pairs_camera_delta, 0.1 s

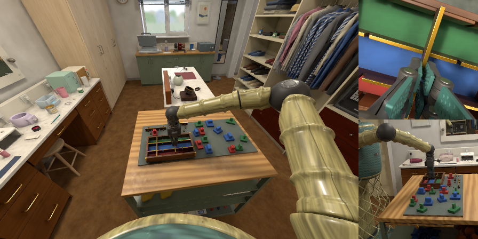R -32 147 825, 0 77 64, 99 -8 10, 4. Base. Camera 719, 0 -77 -64

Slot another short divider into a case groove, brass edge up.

position x=+0 y=+1 z=+1 rotation rx=+0.1 ry=+0.0 rz=+0.0 grip=-4 | base forward=+0 left=+0 turn_left=+0.0
